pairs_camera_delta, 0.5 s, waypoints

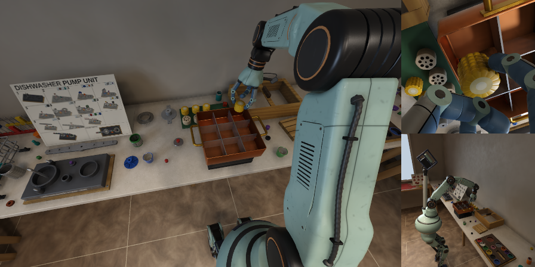R 183 -142 674, -13 70 70, -59 51 -62, 46, tips 0 29 102, 28 16 150, -28 16 150. Base. Head -10 55. Camera 674, 0 -57 -82

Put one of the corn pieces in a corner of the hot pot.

position x=+5 y=+10 z=-3 rotation rx=-0.2 ry=-1.4 rz=-2.0 grip=-4 thumb thumb_x=+0 thumb_y=+0 thumb_z=+1 index index_x=-3 index_y=+0 index_z=-1 middle middle_x=+3 middle_y=-1 middle_z=+0 | base forward=+0 left=+0 turn_left=+0.0 | head pan=+0.1 tilt=+0.0
